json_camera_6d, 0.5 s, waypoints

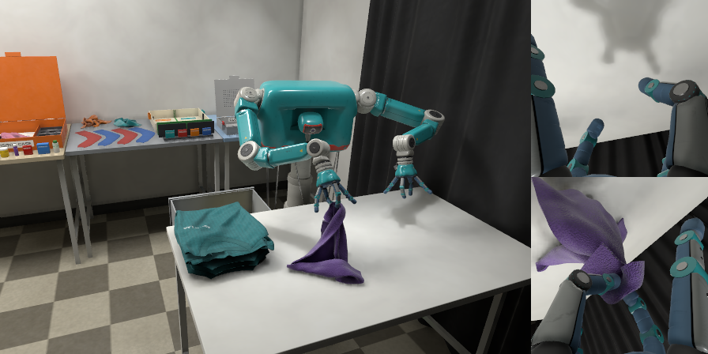R 243 101 1364, 25 95 -21, 33 -29 -90, 4, tips 0 -8 120, 81 0 120, 0 10 120, -75 0 122. L 590 72 1627, 9 99 7, 64 -11 76, 56, tips 0 35 123, 94 0 111, 0 -35 123, -93 0 112. Base. Camera 1615, 3 -92 -39
{"right": {"position": [0.243, 0.101, 1.364], "rotation": [0.911, -0.149, 0.383, 0.330, -0.290, -0.898], "gripper": 0.004, "thumb": [0.000, -0.008, 0.120], "index": [0.081, 0.000, 0.120], "middle": [0.000, 0.010, 0.120], "ring": [-0.075, 0.000, 0.122]}, "left": {"position": [0.590, 0.072, 1.627], "rotation": [-0.767, 0.023, 0.641, 0.635, -0.113, 0.764], "gripper": 0.056, "thumb": [0.000, 0.035, 0.123], "index": [0.094, 0.000, 0.111], "middle": [0.000, -0.035, 0.123], "ring": [-0.093, 0.000, 0.112]}, "base": [0.000, 0.000, 0.000]}

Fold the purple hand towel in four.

{"right": {"position": [0.256, 0.027, 1.365], "rotation": [0.888, -0.170, 0.427, 0.357, -0.331, -0.873], "gripper": 0.000, "thumb": [0.000, 0.007, 0.109], "index": [0.084, 0.000, 0.118], "middle": [0.000, -0.016, 0.100], "ring": [-0.076, 0.000, 0.122]}, "left": {"position": [0.590, 0.072, 1.627], "rotation": [-0.767, 0.023, 0.641, 0.635, -0.113, 0.764], "gripper": 0.057, "thumb": [0.000, 0.035, 0.123], "index": [0.097, 0.000, 0.108], "middle": [0.000, -0.034, 0.123], "ring": [-0.096, 0.000, 0.108]}, "base": [0.000, 0.000, 0.000]}
